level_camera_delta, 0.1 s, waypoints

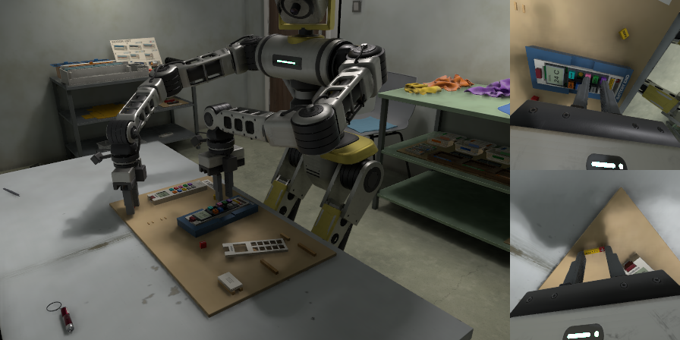R -343 508 1008, 0 100 0, 1 0 100, 36. L -92 470 989, 1 100 -1, 77 0 64, 20. Base. Camera 1250, -1 38 93, 100 2 0

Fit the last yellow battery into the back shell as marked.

R500499500501501500489 L498497492500510500500 B500500500
